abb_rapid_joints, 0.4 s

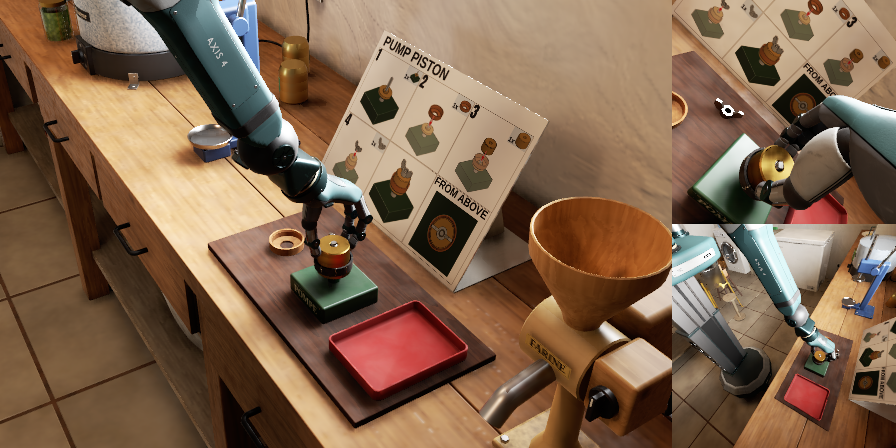R joints 1 73 80 -11 0, 702 3 114, 0 0 -100, 100 -2 0, 41, tips 15 16 124, 21 71 125, 4 72 126. Torso joints 937. Camera 134 -747 803, 50 65 -57, 80 -60 0
MoveAbsJ [1.1,73.1,80.5,-10.6,0.1], vmax, fine, tool0;
g_MoveTo 40.8;
Set_thumb [15.4,15.5,124.4];
Set_index [20.8,71.2,125.4];
Set_middle [3.7,71.5,125.7];
Set_torso [937.3];

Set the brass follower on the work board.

MoveAbsJ [1.1,67.0,84.8,-8.8,0.1], vmax, fine, tool0;
g_MoveTo 25.6;
Set_thumb [17.3,48.4,115.5];
Set_index [20.4,49.4,119.0];
Set_middle [4.6,57.2,120.9];
